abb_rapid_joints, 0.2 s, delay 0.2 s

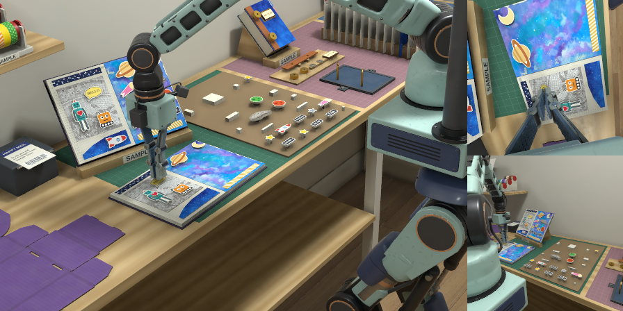R joints -49 55 -11 72 11 54 124, 479 417 46, 0 -1 -100, -100 -4 0, 4. Torso joints 354. Base. Camera -633 1444 917, 57 -66 -49, -77 -63 -4
MoveAbsJ [-49.1,55.3,-10.7,71.9,10.6,54.0,124.4], vmax, fine, tool0;
g_MoveTo 3.8;
Set_torso [353.8];
Set_base [0.0,0.0,0.0];

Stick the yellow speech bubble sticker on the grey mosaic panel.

MoveAbsJ [-49.0,56.6,-10.5,71.6,10.8,53.0,124.2], vmax, fine, tool0;
g_MoveTo 6.9;
Set_base [-0.1,0.0,0.0];
